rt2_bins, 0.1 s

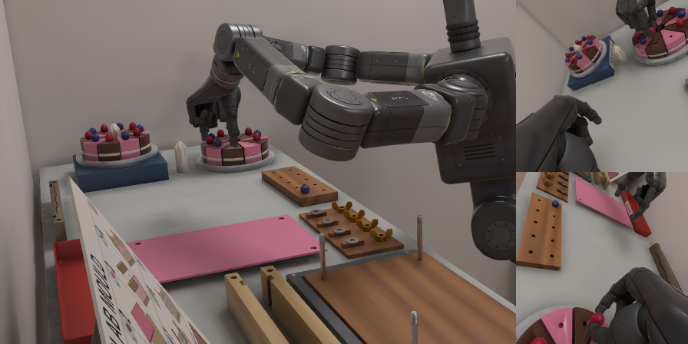R 598 -28 965, 0 0 -100, -11 99 0, 5, tips 15 32 124, 16 59 125, 7 45 63, -10 43 55, -22 42 51. L 516 258 1012, 0 0 -100, -87 49 0, 53, tips 15 -1 124, 15 -93 125, 6 -44 74, -10 -40 66, -21 -39 59. Base. Camera -24 1548 1337, 32 -90 -28, -95 -32 -7

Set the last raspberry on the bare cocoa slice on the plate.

0 128 128 125 128 128 128 255 128 128 128 128 128 128 128 128 128 128 128 128 128 128 128 128 128 128 128 128 128 115 128 128 128 128 128 128 128 128 128 128 128 128 128 128 128 128 128 128
